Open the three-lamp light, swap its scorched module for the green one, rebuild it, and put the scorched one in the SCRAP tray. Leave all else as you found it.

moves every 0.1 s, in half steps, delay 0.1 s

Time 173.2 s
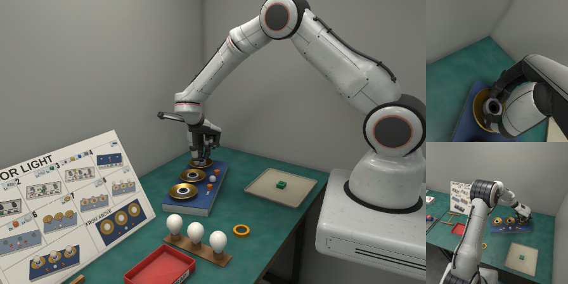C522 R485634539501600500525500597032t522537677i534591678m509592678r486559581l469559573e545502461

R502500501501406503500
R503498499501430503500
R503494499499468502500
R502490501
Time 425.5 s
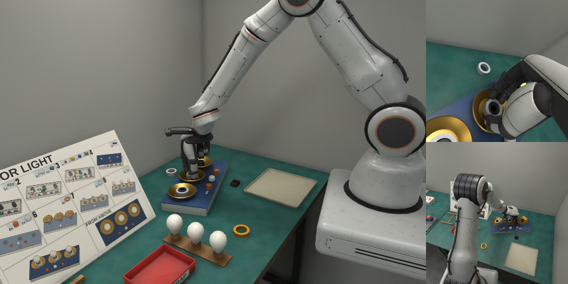C522 R478634513499600500478500597032t521536677i533588678m508590678r486557585l470558577e551491449

R502500501501598498500t503520495r500501496l500501497
R503500499499602497500
R501500498499604497500
R501500498499600497500r499502498l500501498
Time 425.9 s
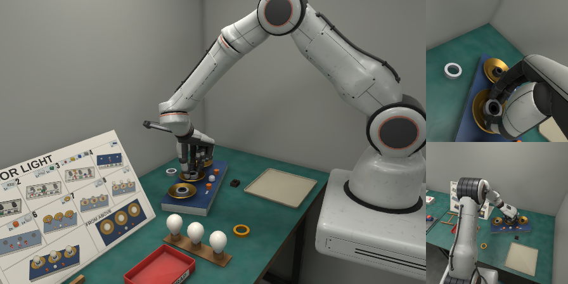C522 R478634513499600500550500587032t521536677i533588678m508590678r486558581l469559574e540500449

R501500498498600499500
R501500498500602500500
R500500500500602500500
R500500500497602501500
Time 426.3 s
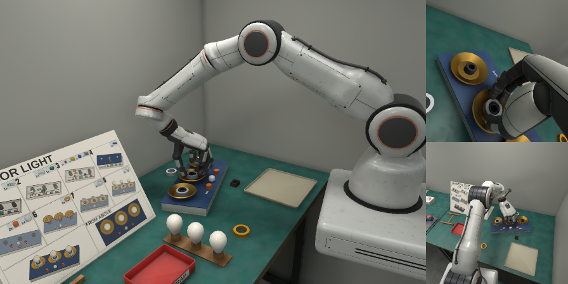C522 R479635513501600502598499518032t521537676i534589678m508591678r486560580l469560572e528523459

R500498500497600503500
R500498500498602504500
R500498500499600502500
R500498500499600502500
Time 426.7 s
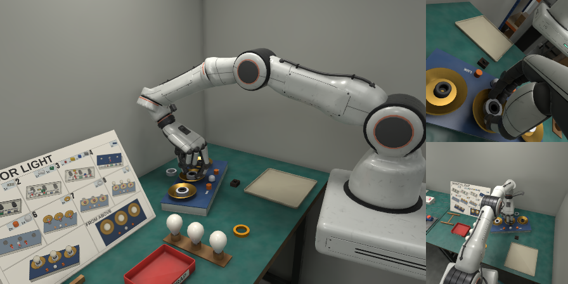C522 R479635513501600501588500453032t521537676i534589679m508591678r486560580l469560572e528536468

R500498500498600504500
R503498499498598504500
R502496501498576504500t501510498i499494498m500494498
R502496501498538504500t500501500i500501500m500500501
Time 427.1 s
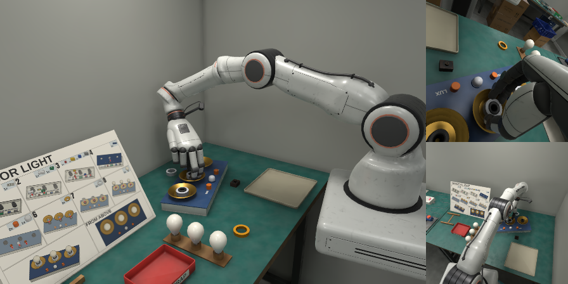C522 R480635512502600501534500406032t521536676i534589678m508591678r486560580l469560572e535537477

R502494501t500499500m500501500
R503492499t500499500i500502500m500502500
R503490499501476503500t500498500i500502500m500502499
R502492501501438503500t500498500i500503500m500502500
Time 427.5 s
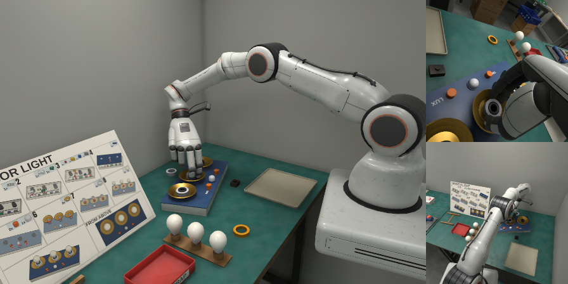C522 R480634513501600500527500404036t521535677i534591679m508593679r486560580l469560572e537533478

R500498500500410500500t500495500i500510500m500507500r500500504l501498504
R498502499501402498500t500498500i500508500m500506500r500498505l500498504
R498500499501400498500t501500500r501496507l501497508
R501500498502398496500r500498508l500499505
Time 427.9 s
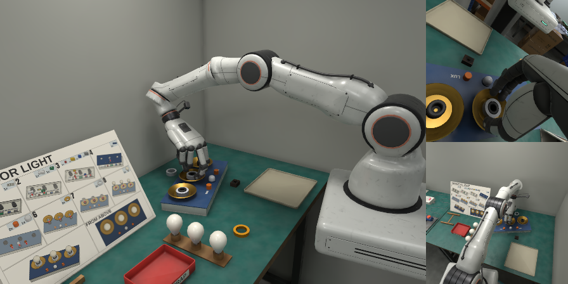C522 R479634513499600500581501441047t521531677i534600679m508600678r486558584l469558576e531537473

R501498498503400497500t500501500i500500499l500500504
R501498498503398499500r500501505l501500502
R500498500503398499500m501500500r500500503l501500502
R498498499503398499500l501500502
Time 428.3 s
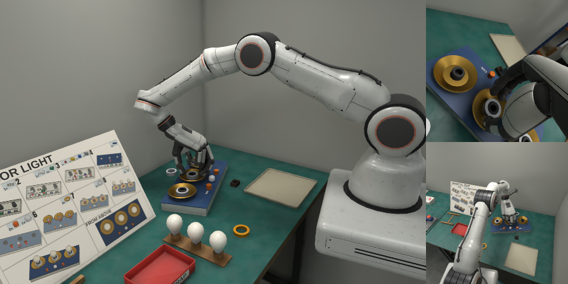C522 R479634513499600499599501514046t521533677i534600678m508600678r486557592l469557581e529525461

R499498497503398499500r500500501l500500502
R502498496503398499500l500499502
R501496498503398499500r500500501
R501496498503398499500m500501500l501499501
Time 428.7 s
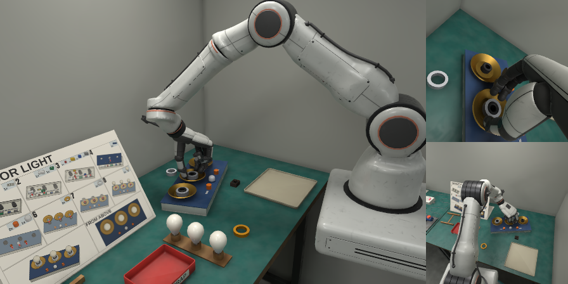C522 R478634513500600499561501579045t521533676i534600678m509599678r486557593l469556584e535507451

R499498497502398501500
R500498496501400503500
R502498496501406503500t500505500i500497501m500495500
R503498497501418503500
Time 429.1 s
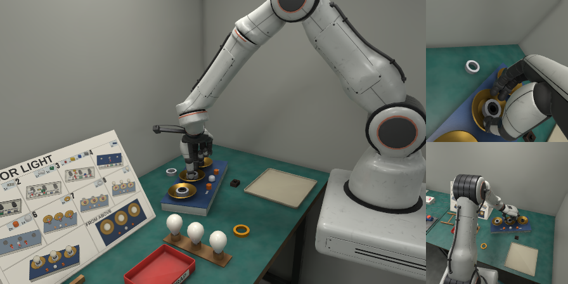C522 R478634513501600500489500599045t521533677i534600678m509600678r486557594l470555585e547494448

R502498496501428503500i500496500m500495500
R504500495499446502500t500499500i500494500m500495500
R505504498499474502500i500494500m500495500
R503504499499494502500i500494500m500499500
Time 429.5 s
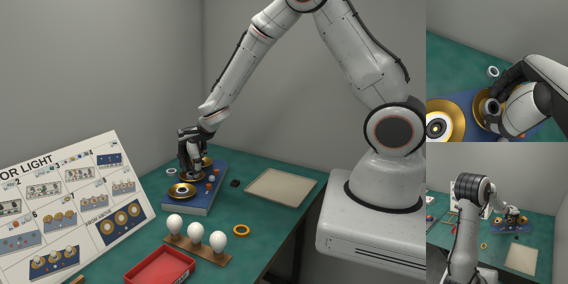C522 R478634512500600500445500583037t522536677i534594678m509593678r486557594l470555585e555489451

R501504498t500503499i500498499m500499499
Rt501511498i499496498m500496498r500501497l500500498
Rt501518496i499493498m499492497r500500496l501500496
Rt502520496i499492498m499491497r500500496
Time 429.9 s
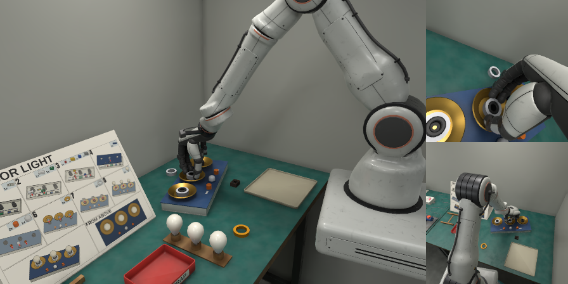C522 R478635512500600500444500583034t521536676i534591678m509592677r486557592l470555583e555489452

R503500499500512500500r500500496l501501496
R502500501500538500500i498492498m500491497r500500496l501501496
R502500501500558500500r500500496
R502500501500570500500r500501496l500501497
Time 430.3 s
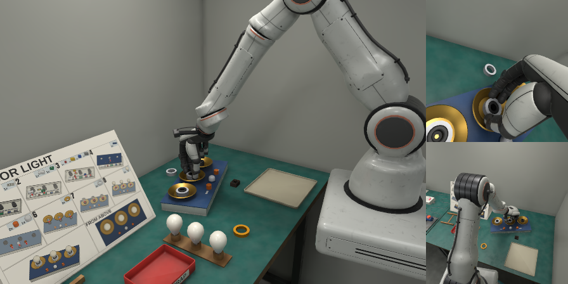C522 R478634512499600500461500592033t522537676i534591678m509592677r486557587l471556578e554490450

R501500503501586498500r499501496l500501497
R501502503501598498500
R502502501501600498500t501519495r499501497l500501497
R503500499499602497500
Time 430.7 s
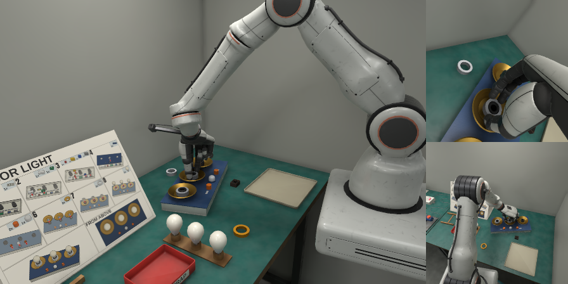C522 R478634513499600500526500597033t522537677i533590678m509591677r486557583l470558575e544496448

R503502499498602499500
R504502500498602499500r500502498l500501499
R504500500498602499500
R503502499498602499500
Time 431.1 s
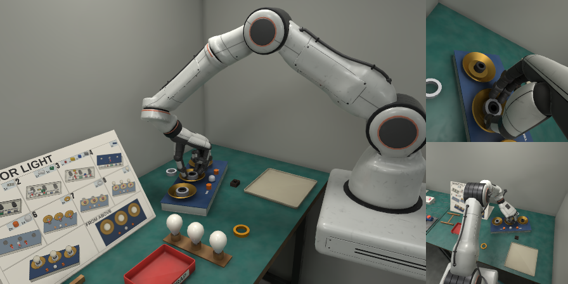C522 R479634513499600501586500551033t521537676i533591678m509592678r486559580l469559573e533511453

R503502499498602499500r500502499
R503500499497600501500
R503500499497602501500
R503500497497600501500
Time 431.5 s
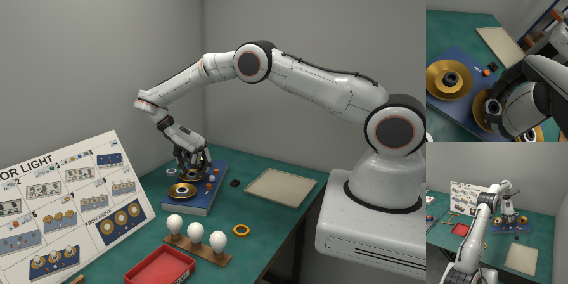C522 R479635513500600501597500477033t521537676i533591678m509592678r486561579l469559572e528530464

R503500497497602501500
R505500498497600503500
R505498498498600504500
R503498497499586502500t501512497i499495498m500494498
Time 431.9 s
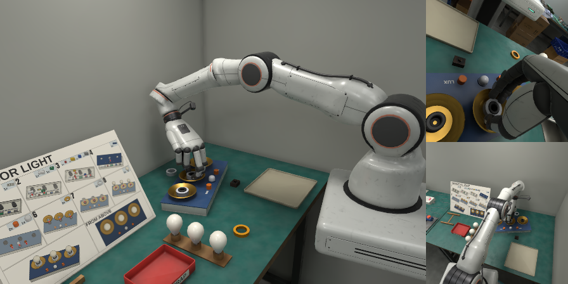C522 R480635513501600501554500416033t521537676i533591678m509592678r486561579l469559572e532539475

R503498497497550503500t501503500i500499500m500499500
Rt501500500i500501500m500501500
R503494499t501499500i500502500m500502500
R503490499499488502500t501499500i500503500m500502500
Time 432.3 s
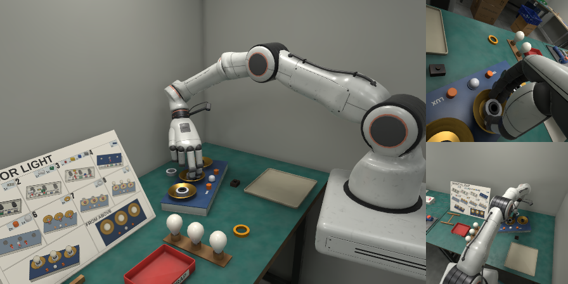C522 R480635513500600500525500403036t520535677i533591678m509593678r486561579l469559572e537533478

R500492500500452500500t501498500i500503500m500502500
R498498499502418501500t500496500i500507500m500506500r500499502l500499502
R498502499502402501500t500498500i500506500r500495505l500499505
R498500499501398498500r500499507l500498504
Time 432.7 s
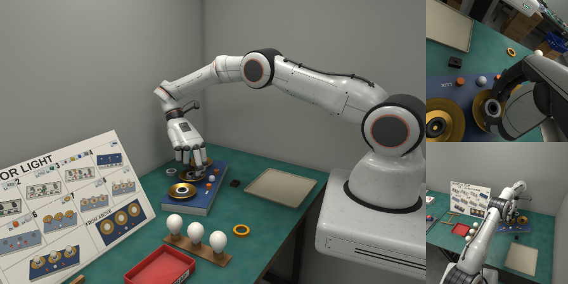C522 R480634513499600500563501423044t521532677i533597678m509598678r486560581l469559574e534536476

R498498499502398496500r500499505l501498507
R499498497503398497500t500501500i500501500r500500503
R501498498503398497500r499501505l500501504
R501498498503398499500r499501505l501500502
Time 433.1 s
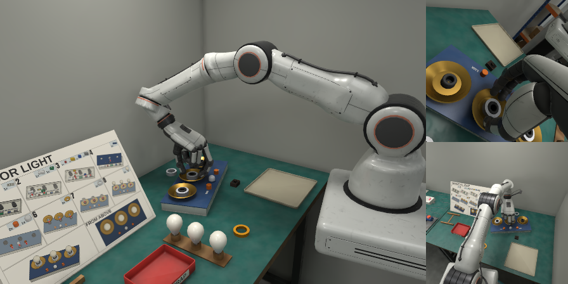C522 R479634513499600499599501489046t521533677i533600678m509600678r486558587l469556581e528531465

R501498498503398499500r500500503l501500502
R501496498503398499500r500499502
R499496497503400499500m500501500r500499502l500499501
R499498497503400499500l500499501
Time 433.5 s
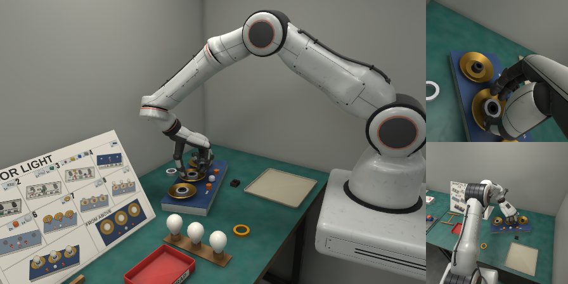C522 R479634513500600499579501562045t521533677i533600678m509600678r486558592l470557583e532512454

R499498497502398501500r500499501
R501496498502400501500l501500501
R501496498502400501500
R500498496502400501500t500503500i500498500m500497500
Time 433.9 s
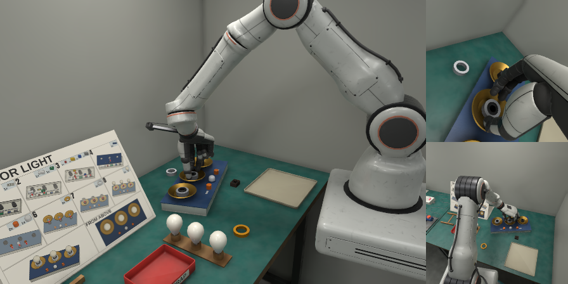C522 R478634513501600500514500599045t521533677i533600678m509600678r486557593l470556585e543497448

R502498496501414503500t500505500i500496500m500496500
R502498496499428502500t500505500m500496500
R502500496499438502500t500499500i500496500m500496500
R503502497499464502500t500498500i500496500m500496500
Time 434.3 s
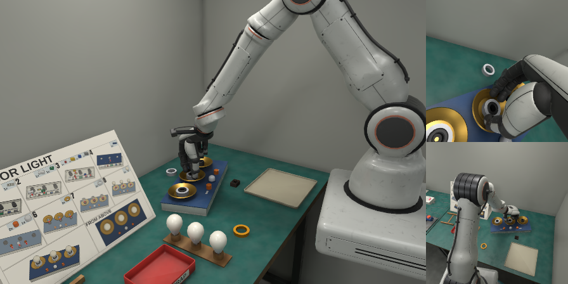C522 R478634512501600501453500588038t522537677i533596678m509596678r486557593l470556585e553490450

R505506498i500496500m500496500
Ri500496500m500501500
Ri500496500m500501500
Rt500505499i500499499m500498499l500500499
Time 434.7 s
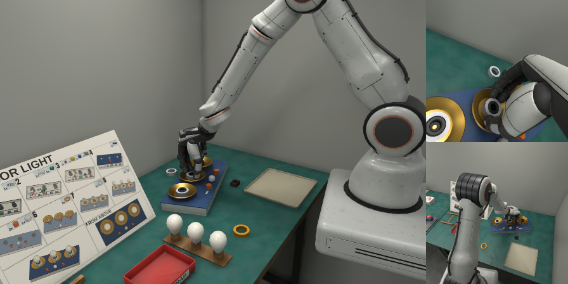C522 R478635512501600500444500583037t521535677i533592678m509594678r486557593l470556585e555489452

Rt501512497i499496498m500494498r500501496l500500497
R501500498499506502500t501519496i499493498m500491498r500500496l501500496
R500498500499530502500t501515497m500492498r500500496l501501496
R500498500500554500500t501511498i499495499m500494498r500500496l501501496
R502500501501566498500t502514497i499494499m499493498r500501496
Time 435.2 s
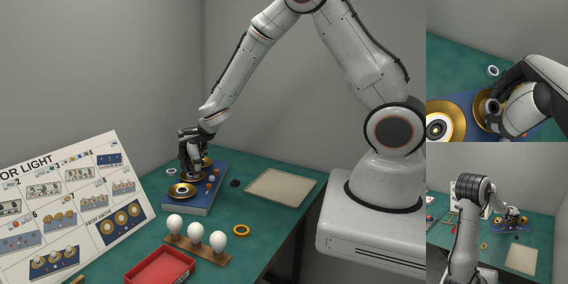C522 R478635512499600500452500588033t521538676i534591677m509593678r486557589l470556581e554490451

R501500503501580498500t503516496i499493498m499492497r500501496l501501497
R501500503500596500500t503517496r500501496l500501497
R502500501500600500500t503518496r500501496l500501497
R502500501499600497500r500501496l500501497
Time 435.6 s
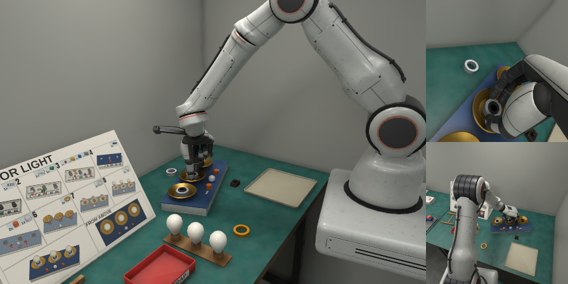C522 R478635513499600500511500599032t521537676i533590677m508592677r486558584l470558576e545495448

R502500501499602497500
R503500499499602497500r499502498l500501498
R502500501498600499500
R502500501498602499500
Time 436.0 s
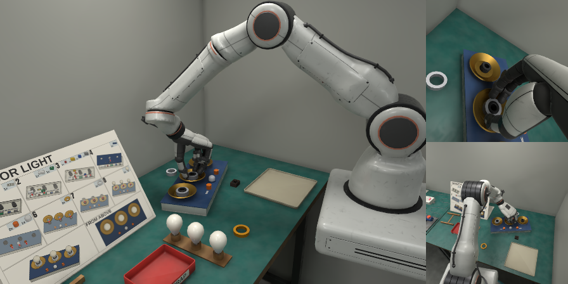C522 R479635513500600501577500564032t521538676i534590677m508592677r486559581l469559573e533510452

R504498502498602499500
R504500500497602501500
R504500500499602502500
R504498500499600502500
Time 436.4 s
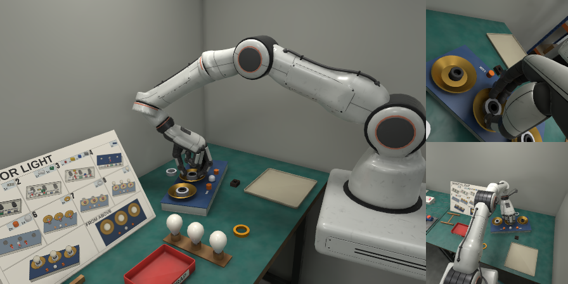C522 R479635513500600501600500491032t521538676i534591677m508592677r485560580l469559573e528529463

R504498500497600501500
R504498500497602503500
R505498498498602504500
R505498498498594504500t502514497i499494499m500494498r500501499
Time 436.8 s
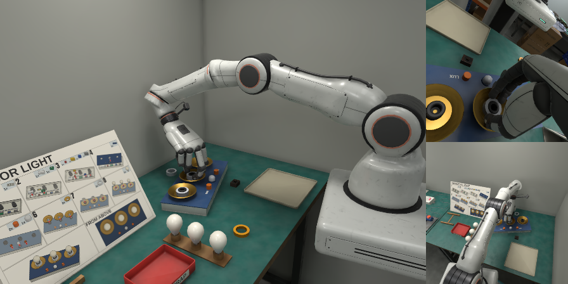C522 R479635513501600501566500425032t521538676i534591677m508592677r485560580l469559573e531539474

R505496498497562503500t501505499i500498500m500498500
R504496500497522503500t501500500i500501500m500501500r500499500
R503494499t501499500i500502500m500501500r500499500
R503490499499496502500t501499500i500503500m500502500
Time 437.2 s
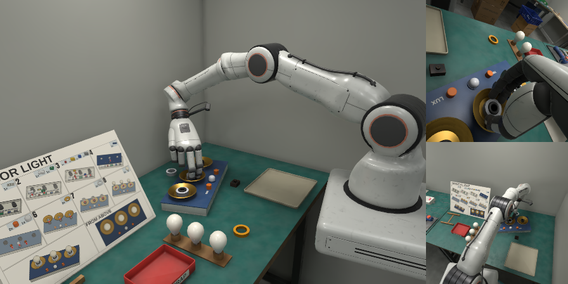C522 R479635512501600500525500403034t520536677i534590678m508592678r486560580l469559572e537533478

R502490501501462503500t501499500i500503500m500503500
R502496501502424501500t501496500i500506500m500506500r500500502l500499501
R498500499501406498500t501497500i500506500r500499506l501498505
R498500499501400498500i500505500r500499505l500498504
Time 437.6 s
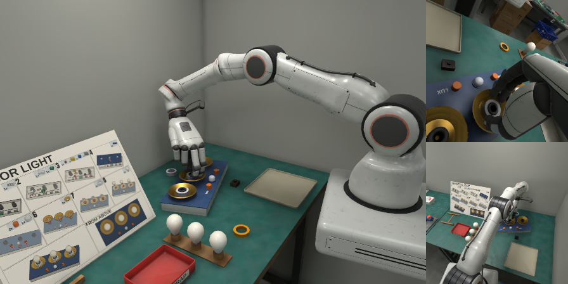C522 R480634513499600500552501414040t521534677i534595678m508596677r486560580l469559573e534535476

R498500499501398498500m501502500r500498509l501498507
R500500500503398497500l500500505
R500498500503398497500r500499507
R501496498503400499500r500500503l501500502
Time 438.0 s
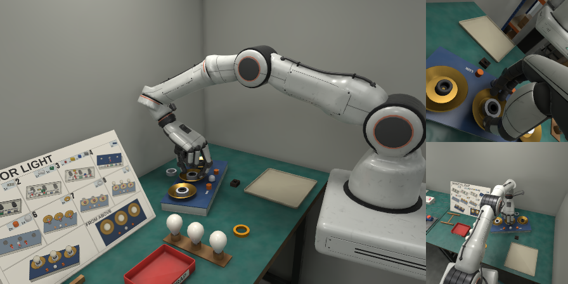C522 R479634513499600500597501474045t522533677i534599678m509600677r486557590l469556581e529532466

R501498498503398499500r500500502l501500502
R500498500503398499500
R498496499503400499500l500499502
R499496497503400499500i500501501
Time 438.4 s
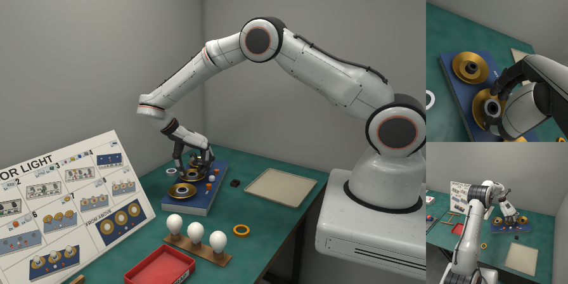C522 R479634513499600499587501549045t522533677i534599678m509600677r486557594l469557583e532514455

R501498498503398499500
R501498498502400501500
R501498498502398501500l501500500
R499498497502400501500t500502500i500498500m500499501
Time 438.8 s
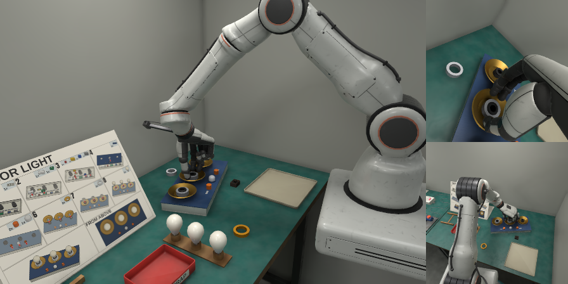C522 R478634513501600500528500596045t522533677i533599678m509600677r486557594l469556584e542498448

R502498496499410502500t500505500i500495500m500496501
R502498494499424502500i500494500m500496500
R502498496501434503500t500504500i500494500m500494500
R503500497499456502500t499499500i500494500m500494500
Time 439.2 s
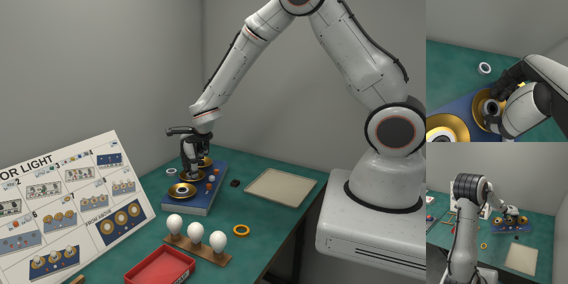C522 R478634512501600500461500592038t522536677i533594678m509597678r486557594l470556584e553490450

R505504498t499499500i500494500m500495500
R503504499t499500500i500498500m500499500
Rt501508499i500497499m500498499r500500499l500500499
Rr500501497l500500498
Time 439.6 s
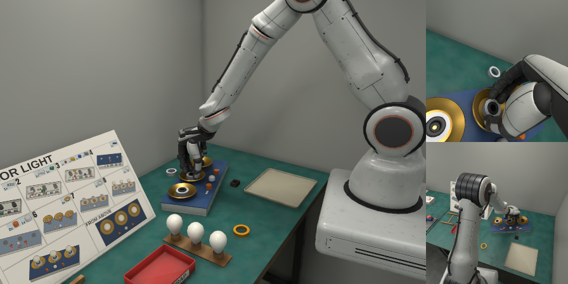C522 R478634512500600500444500583034t521536677i534590679m509592678r486557594l470556584e555489452

Rr500500496l500500497
R503504499500502500500r500501496l500501497
R502502501500522500500
R502502501499546502500l501500498
